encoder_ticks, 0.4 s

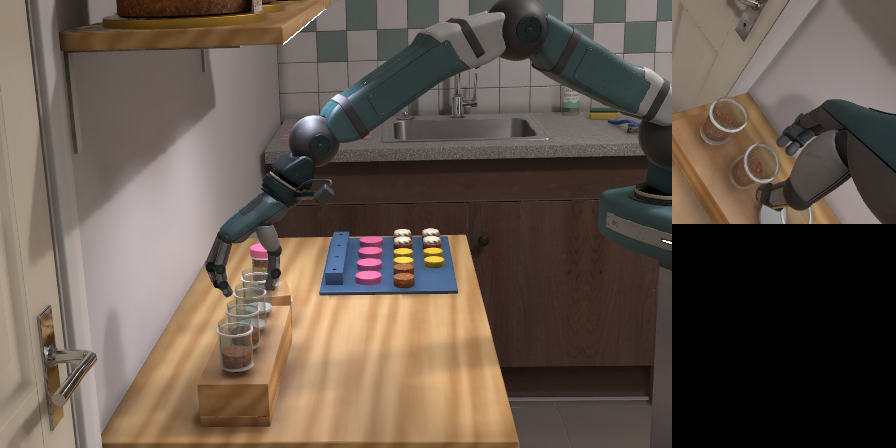R joints 10 51 70 22 0, 776 -111 169, 0 0 -100, 98 -17 0, 50, tips 15 14 124, 21 79 125, 4 79 125. Torso joints 696. Base. Camera 1238 1236 643, -40 -88 -26, -91 42 -3
2162,2623,2846,2298,2049,50,15,14,124,21,79,125,4,79,125,696,0,0,2048

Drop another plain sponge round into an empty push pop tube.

2219,2492,3077,2202,2047,50,15,14,124,21,79,125,5,79,125,696,0,0,2048
